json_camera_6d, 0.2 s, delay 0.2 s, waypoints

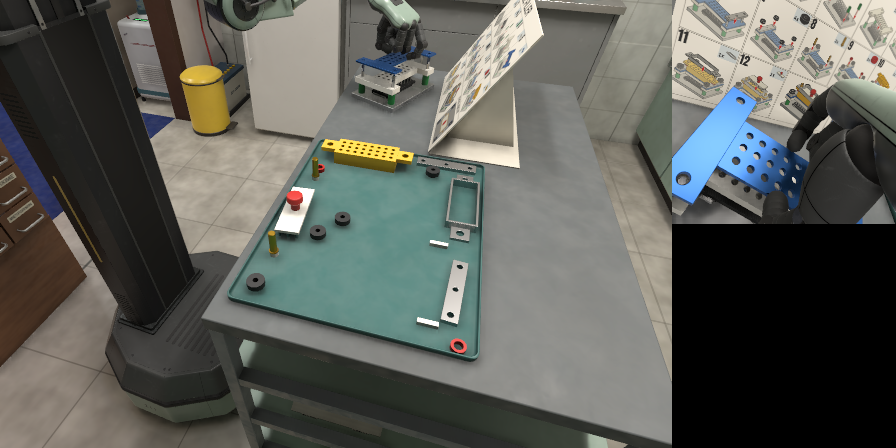R 161 -432 1056, 1 72 69, 75 45 -49, 29, tips 22 23 130, 23 89 131, 8 54 76, -14 52 67. Camera 1370, 1 -74 -68
{"arm": {"position": [0.161, -0.432, 1.056], "rotation": [0.665, -0.519, 0.536, 0.746, 0.454, -0.487], "gripper": 0.029, "thumb": [0.022, 0.023, 0.130], "index": [0.023, 0.089, 0.131], "middle": [0.008, 0.054, 0.076], "ring": [-0.014, 0.052, 0.067]}}

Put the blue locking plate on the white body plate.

{"arm": {"position": [0.161, -0.427, 1.059], "rotation": [0.667, -0.522, 0.531, 0.745, 0.456, -0.487], "gripper": 0.014, "thumb": [0.023, 0.044, 0.123], "index": [0.026, 0.070, 0.123], "middle": [0.008, 0.054, 0.076], "ring": [-0.014, 0.052, 0.068]}}
